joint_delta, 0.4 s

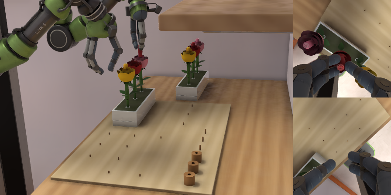R joints -11 -10 142 24 -98 152, 377 -121 252, 0 0 -100, -66 -75 0, 21, tips 0 -20 145, 12 18 147, -12 18 146. L joints 1 -4 138 35 -107 139, 402 164 259, 1 0 -100, 51 -86 0, 7, tips 0 13 145, 12 -11 147, -12 -11 147. Torso joints 768. Base. Camera 797 -1203 546, -25 91 -32, 97 25 -4

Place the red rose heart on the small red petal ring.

R499501499499500500501t500500500i500500500m500500500 L469465517502511494493t500496499i500502499m500503499 B500500500
